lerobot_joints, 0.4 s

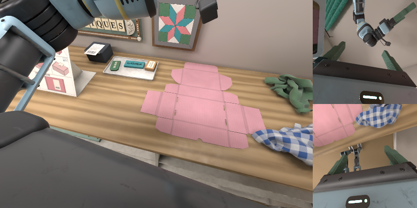R joints 19 129 27 119 130 -83 39, 382 -328 291, 0 0 -100, 0 -100 0, 110. L joints 128 19 -79 88 4 45 -40, 421 -122 474, -43 -90 11, 70 -41 -58, 110. Torso joints 392. Base. Head 18 54. Camera 189 23 466, 56 18 -81, 31 -95 0
{"right_j1.pos": 18.8, "right_j2.pos": 128.7, "right_j3.pos": 27.0, "right_j4.pos": 118.6, "right_j5.pos": 130.2, "right_j6.pos": -83.4, "right_j7.pos": 38.9, "right_grip.pos": 100, "left_j1.pos": 128.5, "left_j2.pos": 19.1, "left_j3.pos": -79.1, "left_j4.pos": 87.6, "left_j5.pos": 4.2, "left_j6.pos": 44.9, "left_j7.pos": -40.2, "left_grip.pos": 100, "t1.pos": 392.2, "forward.pos": 0.0, "left.pos": 0.0, "turn_left.pos": 0.0, "pan.pos": 18.1, "tilt.pos": 54.2}

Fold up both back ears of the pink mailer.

{"right_j1.pos": 19.2, "right_j2.pos": 128.8, "right_j3.pos": 27.2, "right_j4.pos": 118.4, "right_j5.pos": 130.4, "right_j6.pos": -83.8, "right_j7.pos": 38.8, "right_grip.pos": 100, "left_j1.pos": 126.7, "left_j2.pos": 22.2, "left_j3.pos": -80.8, "left_j4.pos": 91.4, "left_j5.pos": 29.3, "left_j6.pos": 23.5, "left_j7.pos": -19.9, "left_grip.pos": 100, "t1.pos": 390.3, "forward.pos": -0.3, "left.pos": 0.2, "turn_left.pos": 0.0, "pan.pos": 18.1, "tilt.pos": 54.2}
